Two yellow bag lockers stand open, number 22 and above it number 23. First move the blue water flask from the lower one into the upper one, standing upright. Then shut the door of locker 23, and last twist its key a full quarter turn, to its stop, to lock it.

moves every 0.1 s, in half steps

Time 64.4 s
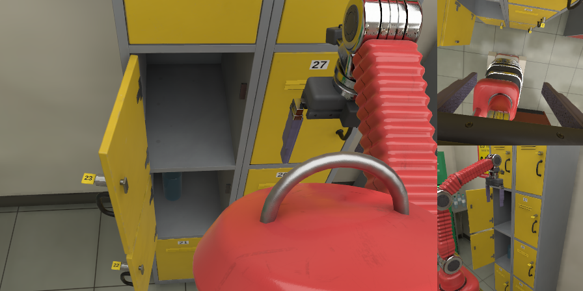C552 R556644360500600501600500509128

R500498500500500500494
R494512507
R484534519503498501484
R470560533508498504500
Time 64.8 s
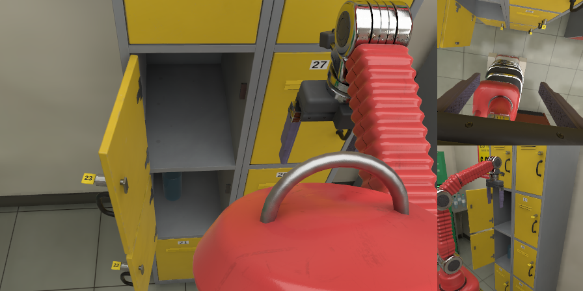C552 R554649363499600502599500510112

R462580542510498505486
R456590548510496505500
R456594548510496505488
R454594547513496506500
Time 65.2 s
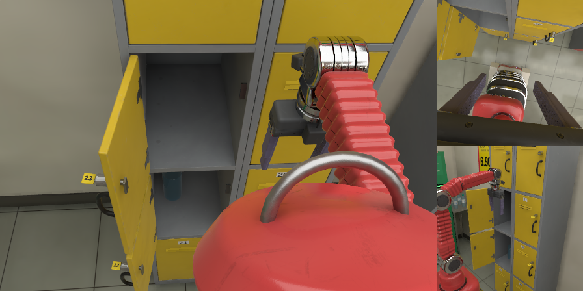C552 R545668372496600508599503512091

R456596547513498506500
R454596547513498506500
R454596547513496506500
R453596545515496507500
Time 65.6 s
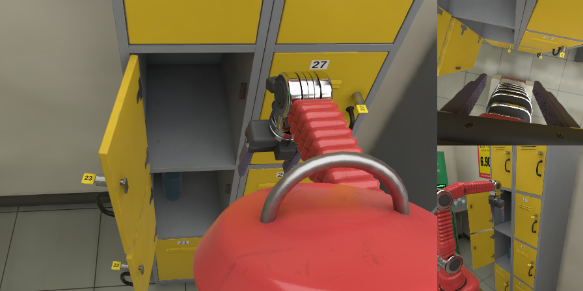C552 R536688382492598516599505515092

R455596545515498507500
R457596544515498505500
R455596545515496505500
R454596543517496506500
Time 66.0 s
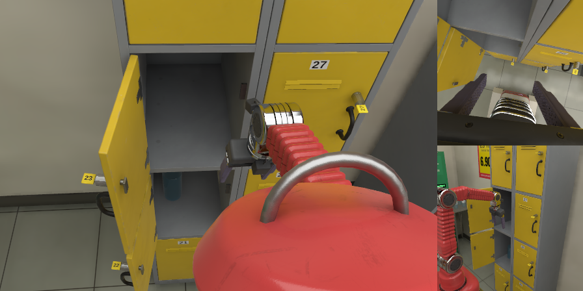C552 R527708391488596525598507518092

R454596543517498506500
R456596542517498506500
R455598540517498506500
R455598540517498506500
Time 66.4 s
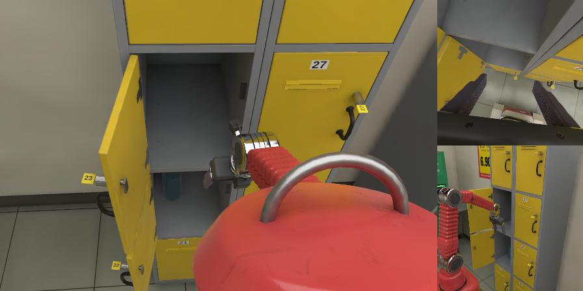C552 R517728399484592536598509520092

R455598540517498506500
R458598541519498506500
R458596541521496505500
R458596541521498505500
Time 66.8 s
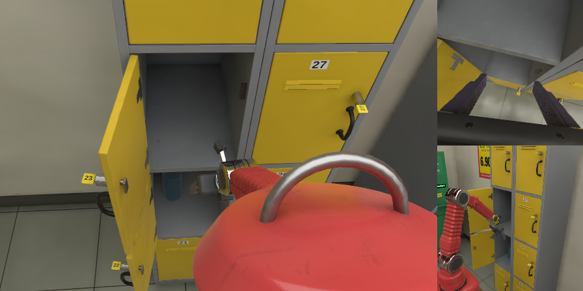C552 R509749408481586546597509523092

R460598543521498505500
R463598544521498505500
R466598547522498502500
R466596545523498504500
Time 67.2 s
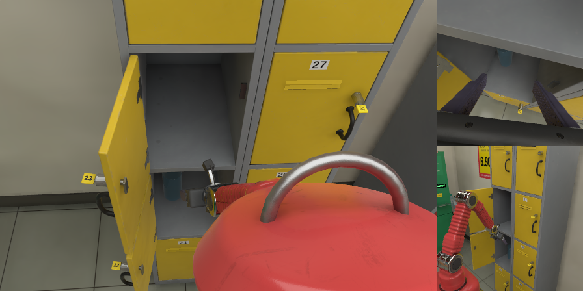C552 R502769417478579558596508525092

R466598547525500504500
R468598546525500504500
R470598545527500503500
R470596545527498505500
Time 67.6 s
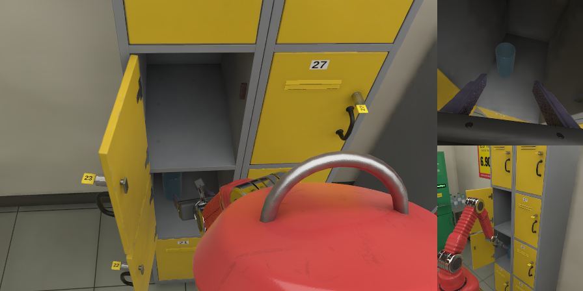C552 R495790426477567570596506526092

R470598545529500504500
R471598543529500504500
R472598540531500503500
R474598538531498503500
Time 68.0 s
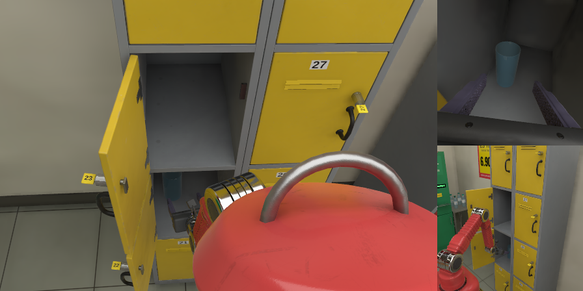C552 R489810435475552582596503527092

R473596536532498505500
R477582530529500504500
R483564523523500504500
R490538514516500503500
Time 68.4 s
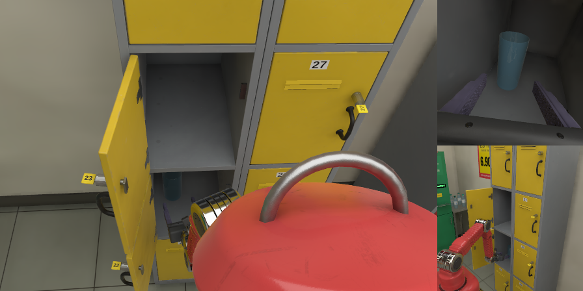C552 R485826440474536590596500528092

hold
R498500501
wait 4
R500496500
hold
hold
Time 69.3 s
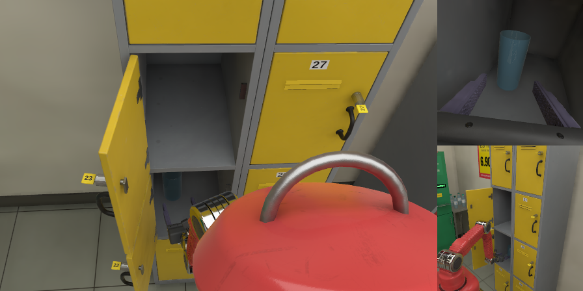C552 R485827441474534590596500528092

R499496503
R493500526
R485504552
R479508574
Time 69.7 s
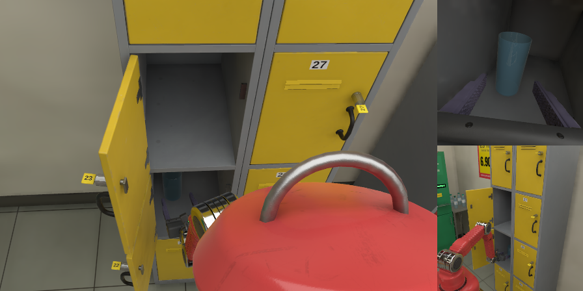C552 R483828448474534590596500528092

R474508585
R472508590
R473510587
R477508575
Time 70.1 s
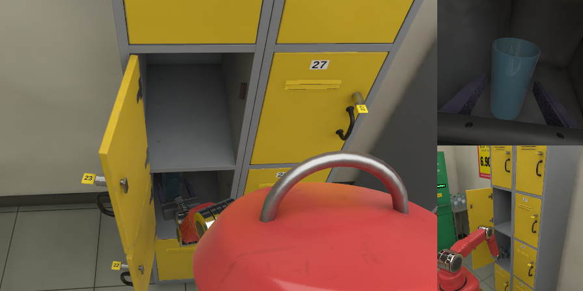C552 R477830466474534590596500528092

R483504558
R491500533
hold
hold
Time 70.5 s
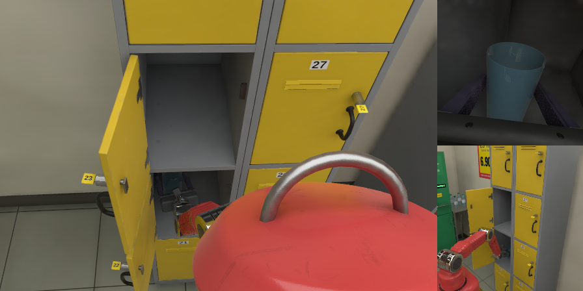C552 R476831472474534590596500528092

R499496498500500500465
hold
hold
hold
hold
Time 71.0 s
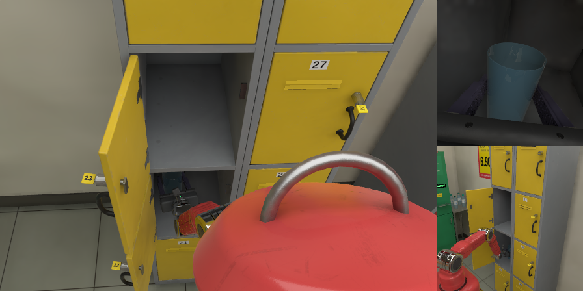C552 R476831472474534590596500528076

hold
hold
hold
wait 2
R501476487500494500500
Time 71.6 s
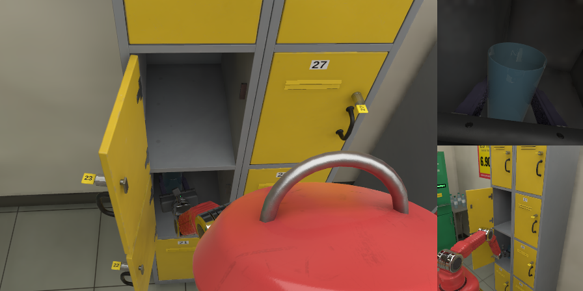C552 R476831472474534590596500528068

R506452470500488500500
R511430449500486500500
R513424431500486500500
R514420422500486500500
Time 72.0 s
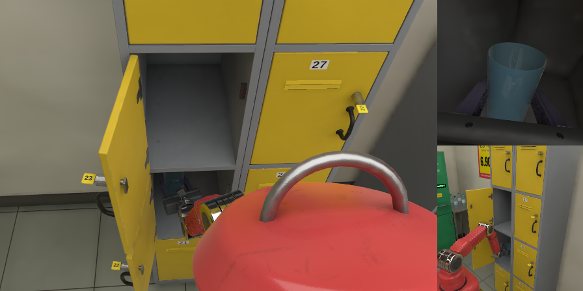C552 R477819463466534588593500536068

R514420418500486500500
R514420418501488502500
R513420416501488502500
R513422416500488500500
